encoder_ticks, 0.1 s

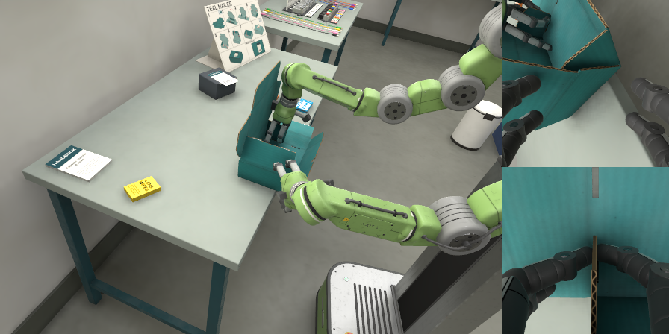R joints 6 12 33 54 34 -115 -46, 577 -272 818, 7 -8 -99, 22 97 -6, 0, tips 18 1 139, 18 15 144, -18 75 148, -18 -38 146. L joints 7 -4 32 72 89 -109 -28, 530 49 885, 20 -79 -58, -40 48 -78, 79, tips 18 48 147, 18 -48 147, -18 -49 146, -18 48 147. Torso joints 730. Base. Camera 597 739 1506, 4 -76 -65, -98 -17 13
2121,2179,2425,2661,2436,736,1525,0,18,1,139,18,15,144,-18,75,148,-18,-38,146,2127,2002,2408,2866,3057,811,1735,79,18,48,147,18,-48,147,-18,-49,146,-18,48,147,730,0,0,2048

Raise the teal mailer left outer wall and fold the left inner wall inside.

2098,2203,2390,2628,2382,754,1538,0,18,10,133,18,0,139,-18,72,149,-18,-38,147,2104,1910,2428,2953,2976,925,1811,80,18,48,147,18,-49,147,-18,-49,146,-18,47,147,729,0,0,2048
